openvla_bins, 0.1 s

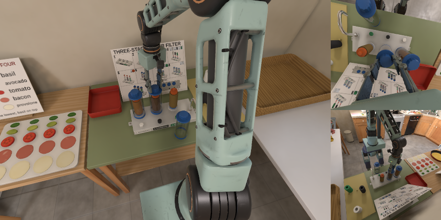R -51 -113 718, 0 63 78, -77 50 -40, 45. Base. Head -15 52. Camera 714, 0 -62 -78

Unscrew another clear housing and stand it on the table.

128 128 128 128 128 128 49 128 128 128 128 128
